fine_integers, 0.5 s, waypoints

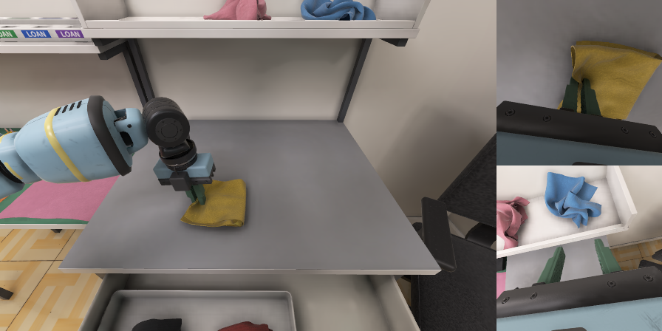R 689 -230 574, 71 0 -71, 0 -100 0, 50. L 553 120 135, -2 -12 -99, -7 -99 12, 7. Base. Head 0 42. Camera 242 0 523, 74 0 -67, 0 -100 0
68916,-23037,57428,-29001,66,-12054,5010,55325,12003,13508,30214,-1031,-204,742,0,0,0,15,7322

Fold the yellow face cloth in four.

69035,-23116,57380,-29043,113,-12035,5010,55326,11603,14308,30199,-1115,-253,654,-34,-1,0,16,7233
